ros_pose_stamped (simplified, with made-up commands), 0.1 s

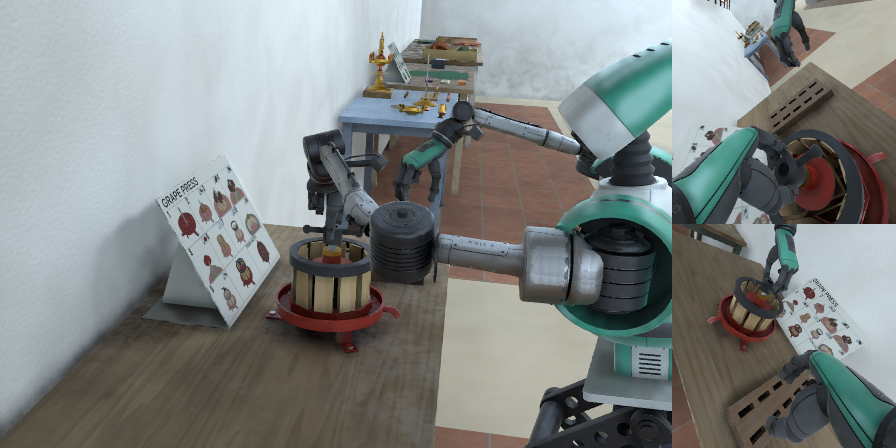R 528 -362 211, 0 0 -100, 69 72 0, 54, tips 15 12 125, 23 81 126, 7 82 126, -10 40 66, -21 39 59. L 605 -49 208, 2 2 -100, -33 94 1, 31, tips 15 -23 124, 23 -70 125, 6 -68 125, -10 -43 56, -22 -41 51. Base. Camera 16 1242 697, 39 -87 -32, -91 -42 4
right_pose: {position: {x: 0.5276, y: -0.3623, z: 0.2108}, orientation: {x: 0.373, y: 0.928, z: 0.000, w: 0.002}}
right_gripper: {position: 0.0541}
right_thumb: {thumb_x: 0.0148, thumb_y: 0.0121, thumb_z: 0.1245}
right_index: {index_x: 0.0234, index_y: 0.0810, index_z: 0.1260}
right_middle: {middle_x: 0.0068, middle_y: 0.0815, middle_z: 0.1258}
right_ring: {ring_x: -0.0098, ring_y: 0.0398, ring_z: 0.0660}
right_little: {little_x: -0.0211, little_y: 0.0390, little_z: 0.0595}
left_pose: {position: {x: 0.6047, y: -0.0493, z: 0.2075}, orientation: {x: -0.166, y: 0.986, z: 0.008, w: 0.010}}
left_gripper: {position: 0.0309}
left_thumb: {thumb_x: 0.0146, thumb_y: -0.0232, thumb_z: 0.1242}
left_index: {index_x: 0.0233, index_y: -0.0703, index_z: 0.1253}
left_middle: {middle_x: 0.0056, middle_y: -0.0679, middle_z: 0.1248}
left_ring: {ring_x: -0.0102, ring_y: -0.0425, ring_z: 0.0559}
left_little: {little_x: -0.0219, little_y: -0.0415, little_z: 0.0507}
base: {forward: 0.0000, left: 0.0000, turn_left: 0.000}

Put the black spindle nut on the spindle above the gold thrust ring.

right_pose: {position: {x: 0.5273, y: -0.3622, z: 0.2115}, orientation: {x: 0.373, y: 0.928, z: 0.000, w: 0.002}}
right_gripper: {position: 0.0542}
right_thumb: {thumb_x: 0.0149, thumb_y: 0.0114, thumb_z: 0.1245}
right_index: {index_x: 0.0234, index_y: 0.0808, index_z: 0.1260}
right_middle: {middle_x: 0.0068, middle_y: 0.0816, middle_z: 0.1258}
right_ring: {ring_x: -0.0098, ring_y: 0.0396, ring_z: 0.0653}
right_little: {little_x: -0.0209, little_y: 0.0389, little_z: 0.0595}
left_pose: {position: {x: 0.6040, y: -0.0491, z: 0.2062}, orientation: {x: -0.092, y: 0.996, z: 0.012, w: 0.011}}
left_gripper: {position: 0.0158}
left_thumb: {thumb_x: 0.0174, thumb_y: -0.0571, thumb_z: 0.1114}
left_index: {index_x: 0.0209, index_y: -0.0503, index_z: 0.1193}
left_middle: {middle_x: 0.0057, middle_y: -0.0528, middle_z: 0.1189}
left_ring: {ring_x: -0.0107, ring_y: -0.0421, ring_z: 0.0565}
left_little: {little_x: -0.0215, little_y: -0.0415, little_z: 0.0506}
